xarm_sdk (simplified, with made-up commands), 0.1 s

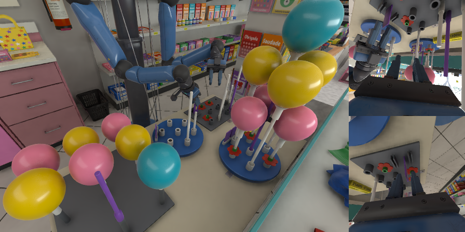R 415 237 844, -14 48 -86, -96 -27 0, 24. L 423 337 949, 71 -41 -57, 50 87 0, 34. Base. Camera 1042 -146 1314, -73 30 -62, 37 93 1
right.set_servo_cartesian([415.1, 237.3, 843.9, 179.8, 30.1, -74.3])
right.set_gripper_position(217)
left.set_servo_cartesian([422.6, 336.6, 949.2, 179.5, 54.9, 149.5])
left.set_gripper_position(311)
base.move(0.0, 0.0, 0.0)

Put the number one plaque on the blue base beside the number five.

right.set_servo_cartesian([413.0, 244.4, 831.4, 180.0, 30.1, -74.4])
left.set_servo_cartesian([422.6, 336.7, 949.1, 179.5, 54.9, 149.5])
base.move(0.2, -0.1, 0.0)
